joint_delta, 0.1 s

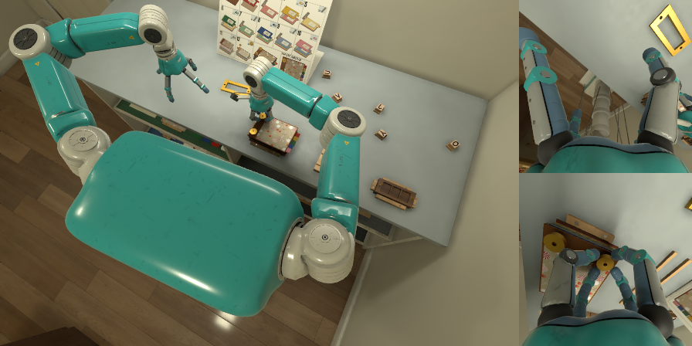R joints 78 12 -68 74 74 -91 100, 447 32 51, -1 0 -100, 91 -42 -1, 27, tips 0 -20 123, 20 0 123, 0 20 122, -21 0 122. L joints 77 76 -63 120 -82 90 56, 397 289 179, 0 0 -100, 100 -8 0, 124, tips 0 69 123, 94 0 110, 0 -69 123, -96 0 108. Torso joints 415. Base. Camera -12 -202 845, 29 19 -94, 38 -92 -6

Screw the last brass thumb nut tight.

R518505475498524519229502t500500500i501500500m500501501r500500502 L500500500500500500500499t500500500i502500498m500500500r500500500 B500500500
